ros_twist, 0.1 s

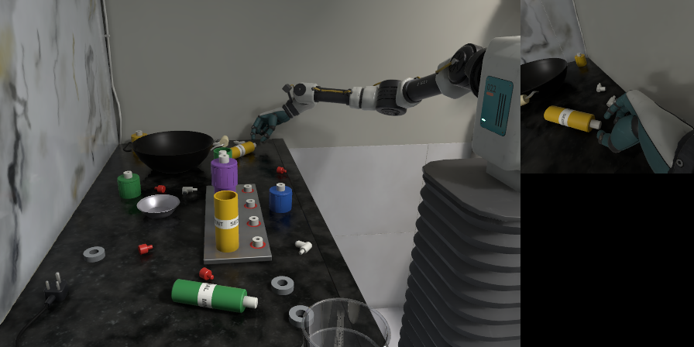R 497 -676 43, 48 46 -75, 70 -71 0, 14, tips 15 27 124, 16 68 125, 6 43 73, -10 41 66, -22 39 59. Base. Camera 653 802 503, -10 -92 -37, -99 11 0

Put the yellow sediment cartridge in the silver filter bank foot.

twist: {linear: {x: 0.057, y: 0.040, z: -0.046}, angular: {x: 0.00, y: 0.00, z: 0.00}}
gripper: {position: 0.006}
thumb: {thumb_x: 0.004, thumb_y: 0.017, thumb_z: 0.003}
index: {index_x: 0.004, index_y: -0.021, index_z: 0.003}
middle: {middle_x: 0.000, middle_y: 0.000, middle_z: 0.000}
ring: {ring_x: 0.000, ring_y: 0.000, ring_z: 0.000}
little: {little_x: 0.000, little_y: 0.000, little_z: 0.000}
cmd_vel: {linear: {x: 0.000, y: 0.000}, angular: {z: 0.00}}
